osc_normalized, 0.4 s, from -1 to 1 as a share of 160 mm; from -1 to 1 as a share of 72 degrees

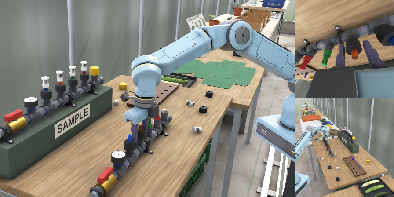R 732 13 85, 0 0 -100, 81 59 0, 42. Base. Camera 1078 882 571, -35 -86 -37, -93 36 5

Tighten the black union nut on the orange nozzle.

[0.033, -0.031, -0.003, 0.002, 0.005, 0.318, -0.16, 0.000, 0.000, 0.000]
